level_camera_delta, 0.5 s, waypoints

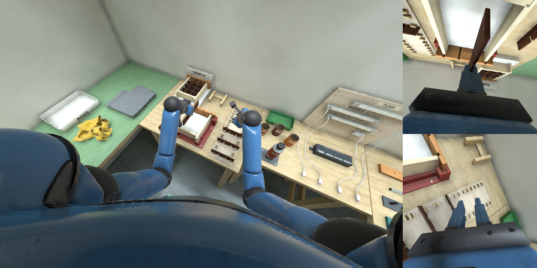R 203 612 483, -2 77 64, 62 -49 61, 25. L -59 602 536, 29 77 57, -89 -1 46, 4. Base. Camera 771, 0 85 52, 100 0 0

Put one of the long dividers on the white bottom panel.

R500500500499499501500 L533526483500502499496 B500500500
